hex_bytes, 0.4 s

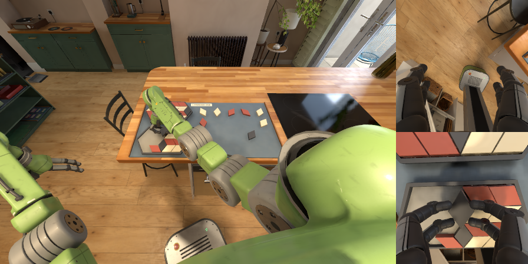R -196 667 513, 0 100 0, 100 0 -1, 28, tips 18 -24 130, 18 21 131, -18 19 131, -18 -22 131. L -543 561 196, 0 100 0, 75 0 67, 126, tips 18 74 147, 18 -74 147, -18 -74 147, -18 74 147. Base. Head -25 53. Camera 714, 0 80 61, 100 0 0

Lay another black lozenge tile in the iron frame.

7D981181E7E37E37B8E4E800800800800800800800800800800800800800800800800800800000800800800800800800800800800800800800800800800800800
